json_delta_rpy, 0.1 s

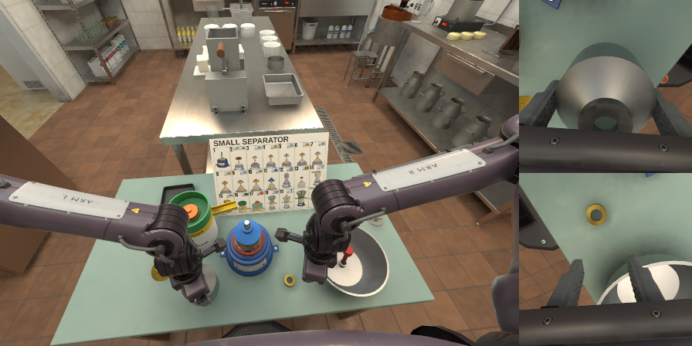R 295 -154 130, 0 0 -100, 94 -33 0, 48. L 293 145 90, 0 0 -100, -90 -43 0, 93. Base. Camera 134 -7 717, 66 -6 -75, -9 -100 0

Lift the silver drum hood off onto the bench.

{"left": {"position": {"x": -0.3, "y": 1.0, "z": -9.2}, "rotation": {"roll": 0.1, "pitch": 0.1, "yaw": -0.1}, "grip": 0.76}}
